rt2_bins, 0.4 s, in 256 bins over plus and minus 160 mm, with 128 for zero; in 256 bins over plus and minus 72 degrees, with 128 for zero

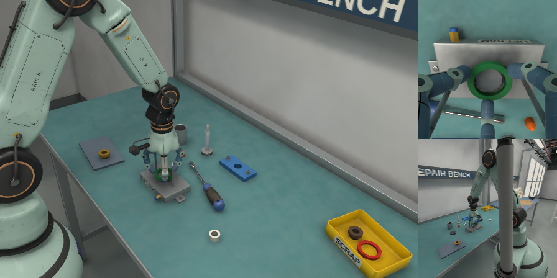R 360 -5 913, 0 0 -100, 53 85 0, 50, tips 0 -30 146, 31 17 146, -29 17 146. Base. Camera -123 -710 1591, 57 61 -55, 74 -67 3

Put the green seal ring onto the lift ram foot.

0 128 128 119 128 128 128 192 128 128 128 128 128 128 128 128 128 128 128 128
